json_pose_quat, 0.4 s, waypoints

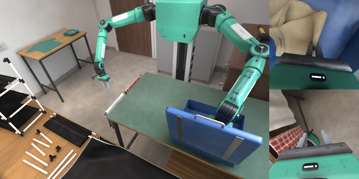R 528 -474 692, 7 25 -96, -7 -96 -26, 51. L 690 445 790, 0 -11 -99, -5 99 -11, 10. Base. Camera 1311 428 1610, -60 -46 -65, -52 84 -11
{"right": {"position": [0.528, -0.474, 0.692], "rotation": [0.129, -0.990, 0.041, -0.029], "gripper": 0.051}, "left": {"position": [0.690, 0.445, 0.790], "rotation": [0.002, 0.025, -0.998, 0.057], "gripper": 0.010}, "base": [0.000, 0.000, 0.000]}

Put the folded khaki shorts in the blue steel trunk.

{"left": {"position": [0.689, 0.470, 0.783], "rotation": [0.001, 0.032, -0.998, 0.051], "gripper": 0.006}}
